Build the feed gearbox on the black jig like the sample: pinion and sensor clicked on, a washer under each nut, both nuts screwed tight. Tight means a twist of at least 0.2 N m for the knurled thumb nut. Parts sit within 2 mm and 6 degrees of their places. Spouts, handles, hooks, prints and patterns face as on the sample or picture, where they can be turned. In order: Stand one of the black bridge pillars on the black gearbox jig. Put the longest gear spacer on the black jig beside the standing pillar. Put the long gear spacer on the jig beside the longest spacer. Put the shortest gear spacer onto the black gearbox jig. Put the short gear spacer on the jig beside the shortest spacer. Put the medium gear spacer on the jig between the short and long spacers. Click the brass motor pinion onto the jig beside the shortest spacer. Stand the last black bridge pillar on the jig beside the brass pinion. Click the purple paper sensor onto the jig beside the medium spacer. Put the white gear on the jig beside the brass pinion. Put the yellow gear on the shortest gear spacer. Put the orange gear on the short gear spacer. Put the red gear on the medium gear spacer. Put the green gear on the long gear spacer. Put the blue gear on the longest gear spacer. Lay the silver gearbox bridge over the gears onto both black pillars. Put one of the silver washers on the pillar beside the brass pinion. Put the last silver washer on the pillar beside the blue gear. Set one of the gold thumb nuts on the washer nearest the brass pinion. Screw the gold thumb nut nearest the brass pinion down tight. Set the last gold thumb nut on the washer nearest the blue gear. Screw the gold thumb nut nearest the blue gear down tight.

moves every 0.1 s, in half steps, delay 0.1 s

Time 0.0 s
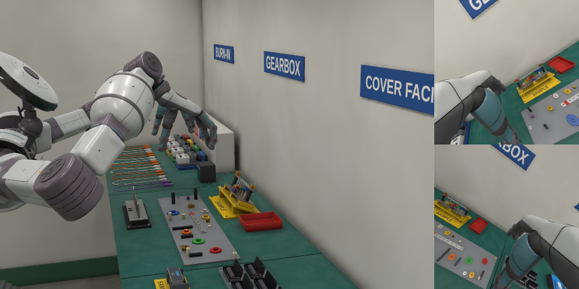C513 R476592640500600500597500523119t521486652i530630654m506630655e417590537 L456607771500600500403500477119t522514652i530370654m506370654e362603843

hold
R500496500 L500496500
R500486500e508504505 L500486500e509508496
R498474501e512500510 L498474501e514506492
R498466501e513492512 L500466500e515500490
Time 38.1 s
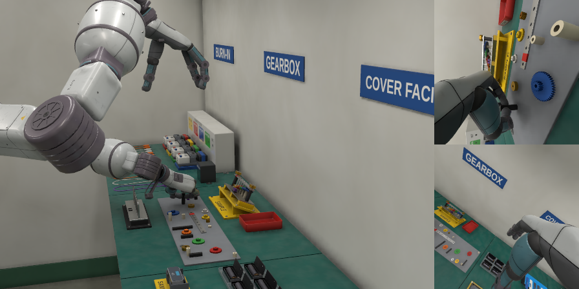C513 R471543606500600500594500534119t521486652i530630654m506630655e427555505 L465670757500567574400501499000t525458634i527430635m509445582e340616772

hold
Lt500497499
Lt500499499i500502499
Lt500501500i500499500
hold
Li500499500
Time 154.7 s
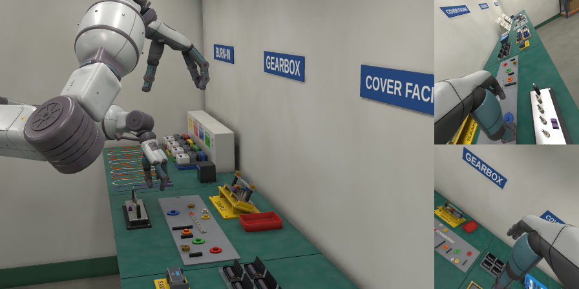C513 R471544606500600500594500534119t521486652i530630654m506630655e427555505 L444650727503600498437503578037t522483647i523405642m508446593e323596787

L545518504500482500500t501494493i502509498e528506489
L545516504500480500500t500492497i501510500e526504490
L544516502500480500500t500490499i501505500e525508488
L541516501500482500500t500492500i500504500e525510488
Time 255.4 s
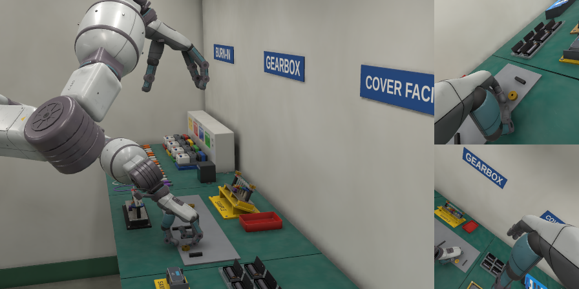C513 R471544606500600500594500534119t521486652i530630654m506630655e427555505 L469677654499600495401500516009t524463634i526421635m508446592e375607753

Lt500496500i501505500
Lt500497500i500505500
Lt500497499i500505500
L500502500t500501499i500501500
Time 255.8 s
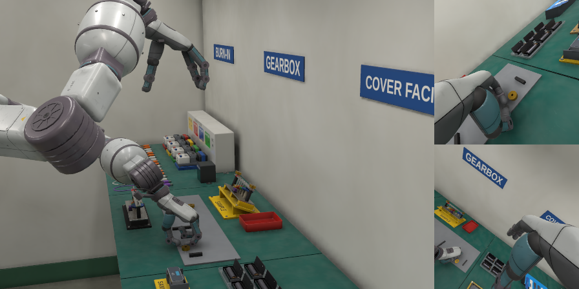C513 R471544606500600500594500534119t521486652i530630654m506630655e427555505 L469677654499600495401500516000t524457634i527428636m508446593e375607753

Lt500499498i500502498m500500499
Lt501497498i501503498m500500496
hold
Lm500500496
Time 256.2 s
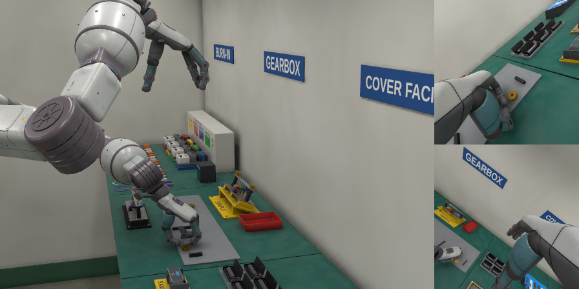C513 R471544606500600500594500534119t521486652i530630654m506630655e427555505 L469678654499600495401500516001t524458633i527428635m508446591e375607753

L500502500m500500496
Lt500496499m500500496
Lm500500496
hold
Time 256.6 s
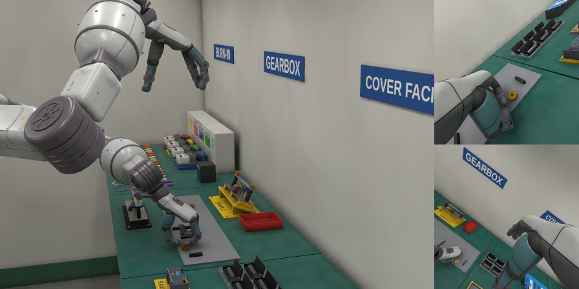C513 R471544606500600500594500534119t521486652i530630654m506630655e427555505 L469678654499600495401500516001t524458633i527428635m508446586e375607753

Li500504499m500499497
hold
hold
L500494500
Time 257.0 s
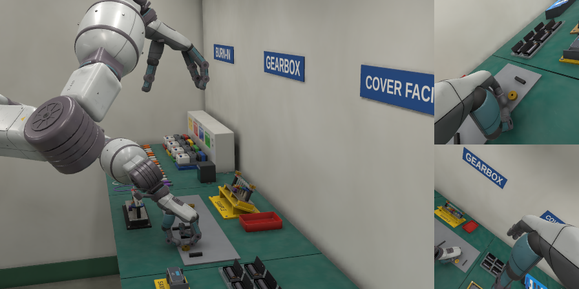C513 R471544606500600500594500534119t521486652i530630654m506630655e427555505 L469678654499600495401500516001t524458634i527429635m508445582e375607753

L498486501
L495472508
L486464518t500497499i500502499
L472460534t500498499m500500502
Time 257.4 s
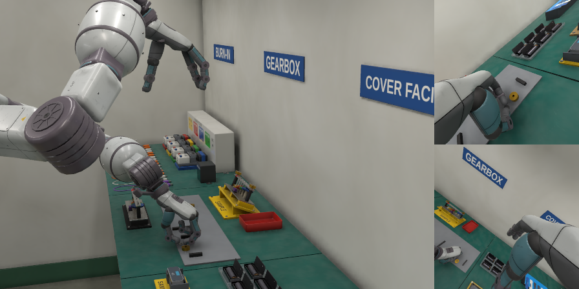C513 R471544606500600500594500534119t521486652i530630654m506630655e427555505 L468674654499600495401500516001t524458634i527429636m508445581e375606754

L461462549501502502500e464468550
L452462564m500501503e451464562
L444464573500502500500e438464567
L440470579e426468569
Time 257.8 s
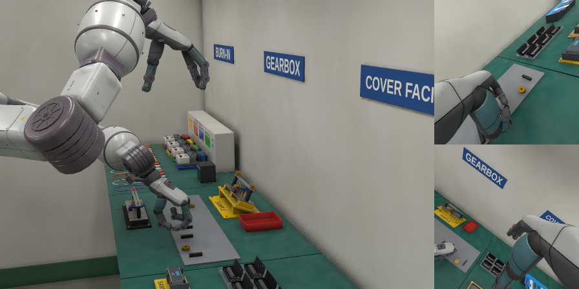C513 R471544606500600500594500534119t521486652i530630654m506630655e427555505 L460666664499600495401500517001t524458634i527429636m508445584e367600764

L438468579499504503500t500496498i501504498e421464567
L436472580499504503500m500499499e415464563
L437474582m500499498e411462558
L437478582501502502500m500499497e407462555
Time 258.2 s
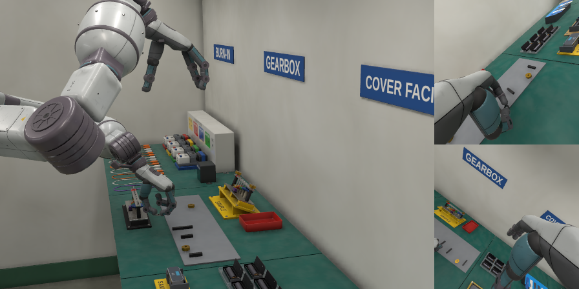C513 R471544606500600500594500534119t521486652i530630654m506630655e427555505 L445659683499600495402500519001t524458634i527429636m508445584e345591782

L436482580e407464548
L444486573501502502500e414468539
L455490560e426472531
L467496543
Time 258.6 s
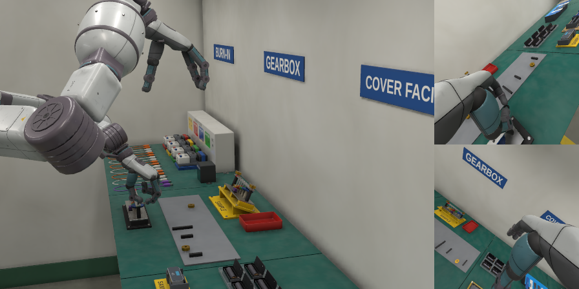C513 R471544606500600500594500534119t521486652i530630654m506630655e427555505 L434655698499600495402500520001t524458634i527429636m508445582e330585789

L480498527t500497499
L492502512i500503498m500501502
L498504505
L500504500m500501503
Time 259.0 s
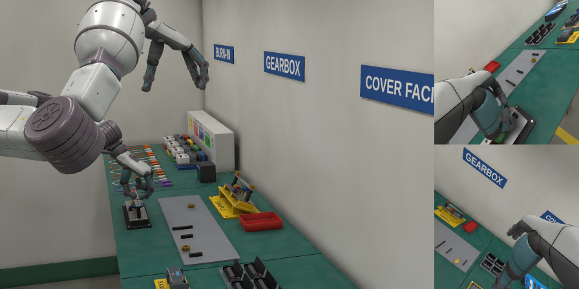C513 R471544606500600500594500534119t521486652i530630654m506630655e427555505 L428654704499600495402500520001t524458634i527429636m508445582e322583792

L500502500500502500500
L500500500
hold
hold
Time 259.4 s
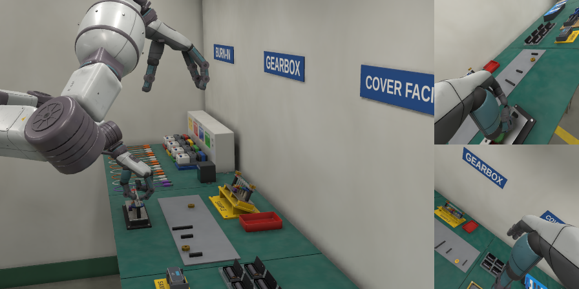C513 R471544606500600500594500534119t521486652i530630654m506630655e427555505 L428655705499600495402500521000t524458634i527429635m508446585e321583792

L500502500498500501500
hold
L500502500
L502504499
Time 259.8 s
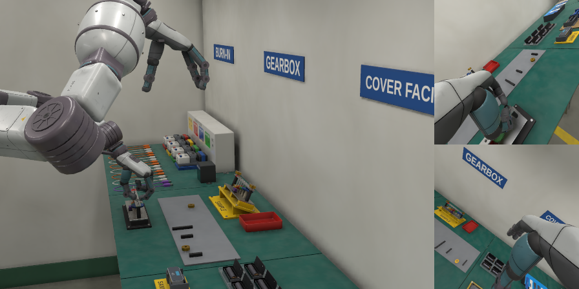C513 R471544606500600500594500534119t521486652i530630654m506630655e427555505 L428655705498600494402500521000t524458634i527429635m508446585e321583792

L502506499
L500506500
hold
L500504500
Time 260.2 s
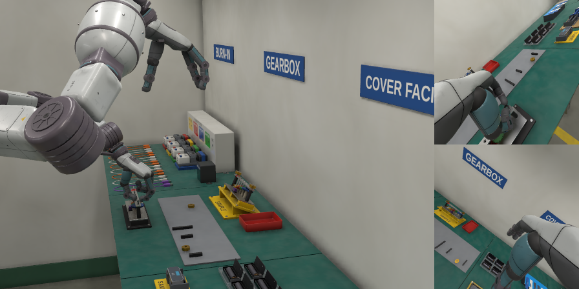C513 R471544606500600500594500534119t521486652i530630654m506630655e427555505 L428656704498600494402500521000t524458634i527429635m508446585e321583791

L500506500
L500508500
L500508500
L500508500
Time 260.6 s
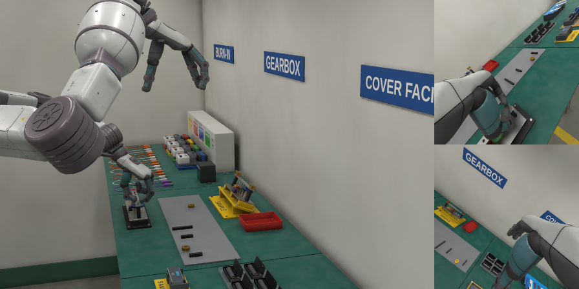C513 R471544606500600500594500534119t521486652i530630654m506630655e427555505 L428657704498600494402500521000t524458634i527429635m508446585e321584791

L500508500
L500506500
L500504500
hold
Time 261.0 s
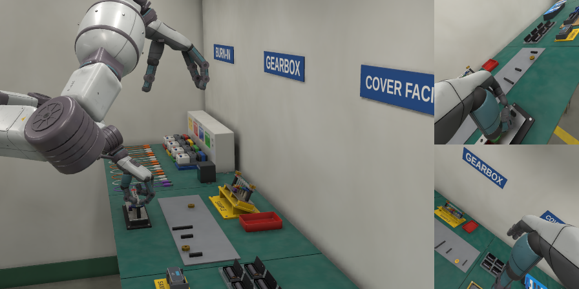C513 R471544606500600500594500534119t521486652i530630654m506630655e427555505 L428659704498600494402500521000t524458634i527429635m508446585e322585791

hold
L500500500t500499499i500502499
L500498500t501500500i500501500
Lt500501500i500499500
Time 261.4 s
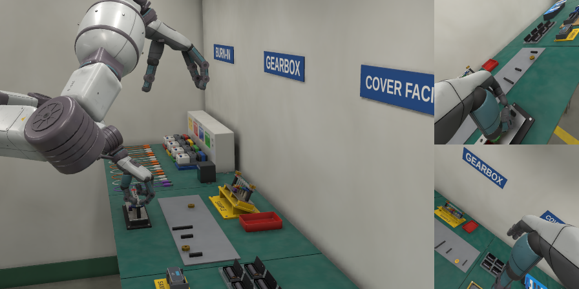C513 R471544606500600500594500534119t521486652i530630654m506630655e427555505 L428659704498600494402500521001t524458634i527429635m508446585e322585791

L501496502t500501500
L507494506t500502500i500498500
L513492512499500498500t500504500i499494500m500500503
L526486524t500507500i499491500m500500506
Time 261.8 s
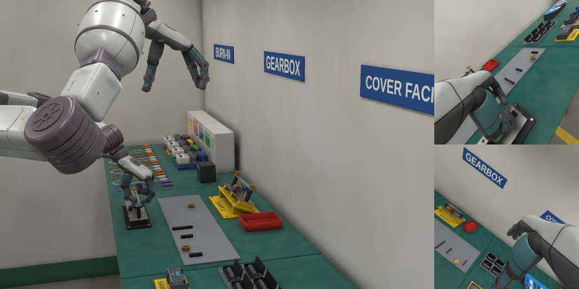C513 R471544606500600500594500534119t521486652i530630654m506630655e427555505 L429658705499600494402500521003t524460634i527427636m508446585e322584791

L538482537500502500500t500509501i499489500m500500506
L554486550502502499500t500508500i499491500m500500504e515480501
L566496560501502497500m500500502e521484498
L573506566t500502499e522492496
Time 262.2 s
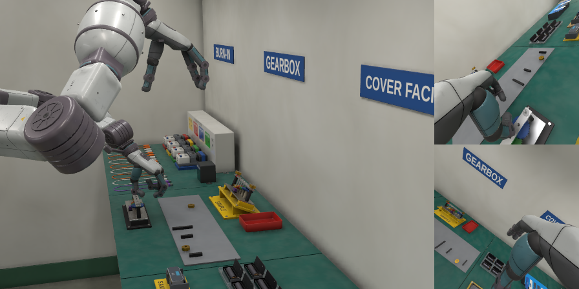C513 R471544606500600500594500534119t521486652i530630654m506630655e427555505 L439655714500600495402501522019t524469634i526415636m508446592e323582791

L573516566501502497500m500500501e525502493
L573522566e531504490
L571528567501500497500e532508490
L569528563500502496500e534510487
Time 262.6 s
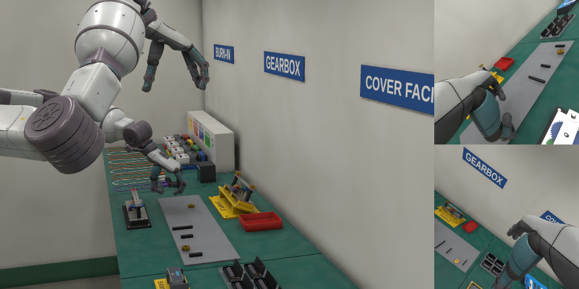C513 R471544606500600500594500534119t521486652i530630654m506630655e427555505 L455659729501600495403502523020t524470633i525414636m508446593e329581790

L567526562e534510487
L557522553e534508487
L547516544501500497500
L536506531
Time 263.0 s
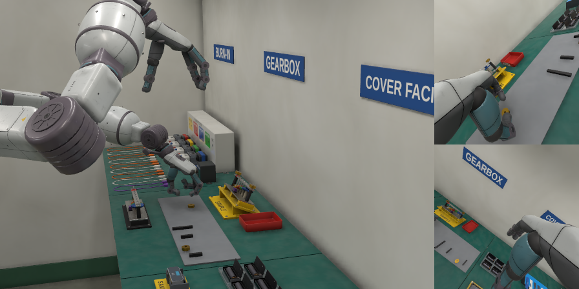C513 R471544606500600500594500534119t521486652i530630654m506630655e427556505 L468664742502600495403503524020t524470633i525414636m508446593e337583787

L521502520
L507502508
hold
hold
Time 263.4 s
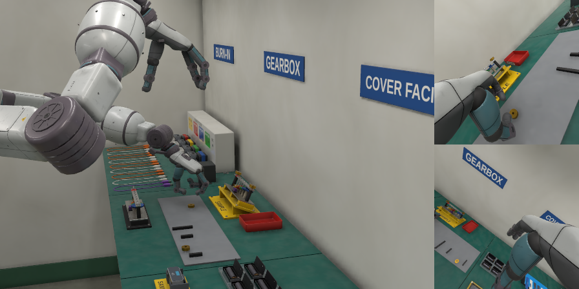C513 R471544606500600500594500534119t521486652i530630654m506630655e427555505 L472665746503600496403504524020t524470633i525414636m508446593e340584786

hold
L500508500
L500518500
L500532500
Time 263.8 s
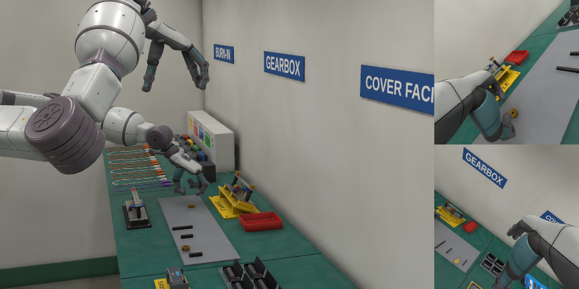C513 R471544606500600500594500534119t521486652i530630654m506630655e427555505 L472666746503600496403504524020t524470633i525414636m508446593e340584786

L500542500502498499500
L500542500
L500536500
L502526499e507504495
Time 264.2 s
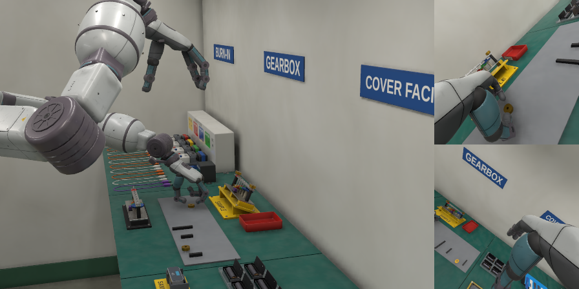C513 R471544606500600500594500534119t521486652i530630654m506630655e427556505 L472674746503600497403504523020t524470633i525414636m508446593e341588784

L502516499
hold
L498504501
hold
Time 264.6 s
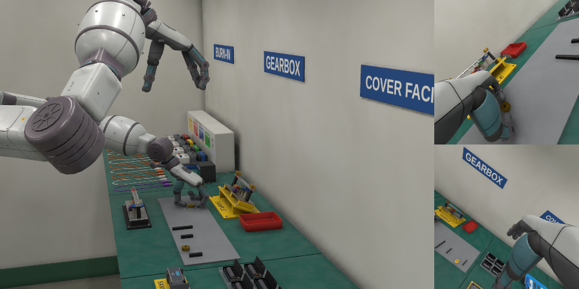C513 R471544606500600500594500534119t521486652i530630654m506630655e427555505 L472677746503600497403504523020t524470633i525414636m508446593e342589784

L500500500
Lt500498500i500502500
Lt500495500i500505500
Li500505500
Li501505500
Lt500498500i501505500
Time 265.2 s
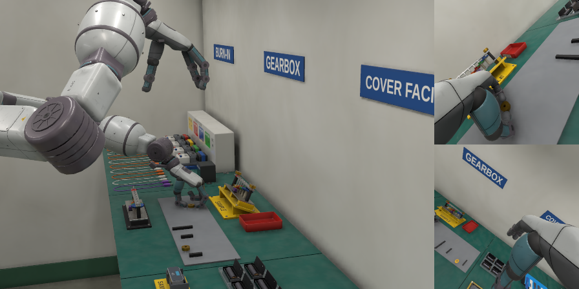C513 R471544606500600500594500534119t521486652i530630654m506630655e427555505 L472677746503600497403504523014t524466633i526418636m508446593e342589784

Li501505500
Lt500498500i500505500
Lt500501499i500501499
Lt500499499i500502498m500500498
